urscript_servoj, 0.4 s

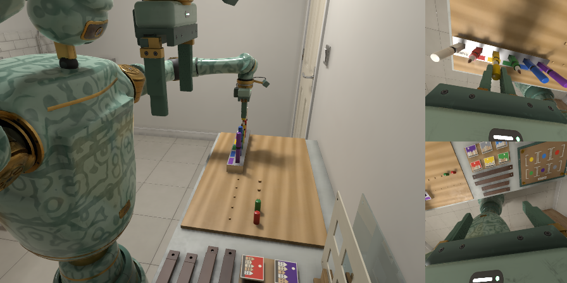R joints 149 36 -96 98 -97 136 -165, 377 -164 478, 0 0 -100, 0 -100 0, 110. L joints 75 85 -62 84 126 -115 -142, 419 584 180, 0 0 -100, 1 -100 0, 17. Torso joints 300. Base. Camera 512 -542 590, -18 88 -43, 98 20 -1
servoj([2.5970, 0.6309, -1.6813, 1.7083, -1.6930, 2.3777, -2.8778]) # right
rq_move(0) # right
servoj([1.3121, 1.4761, -1.0862, 1.4691, 2.1939, -2.0069, -2.4865]) # left
rq_move(215) # left
set_torso([0.300])
set_base([0.000, 0.000, 0.0000])

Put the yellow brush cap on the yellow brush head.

servoj([1.2623, 1.4796, -1.1033, 1.4716, 2.1465, -1.9071, -2.5377]) # left
rq_move(235) # left
